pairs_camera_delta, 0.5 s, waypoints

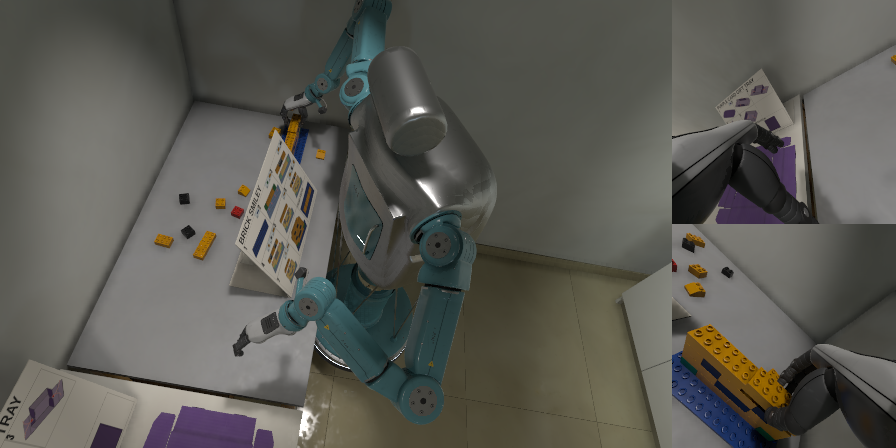R -155 -373 1602, -11 56 82, -99 -17 -2, 26, tips 15 25 124, 21 66 125, 3 66 125. L -164 266 994, -11 54 83, 93 -24 27, 96, tips 15 12 123, 21 -106 124, 4 -106 125. Base. Camera 1232, 11 -55 -83

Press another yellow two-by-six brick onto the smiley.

R: position x=-1 y=+3 z=+4 rotation rx=+0.6 ry=-0.3 rz=-0.4 grip=-15 thumb thumb_x=+1 thumb_y=+19 thumb_z=-5 index index_x=+0 index_y=-12 index_z=-3 middle middle_x=+0 middle_y=-6 middle_z=-2 | L: position x=+0 y=-1 z=+1 rotation rx=-0.2 ry=-0.2 rz=+0.1 | base forward=+0 left=+0 turn_left=+0.0
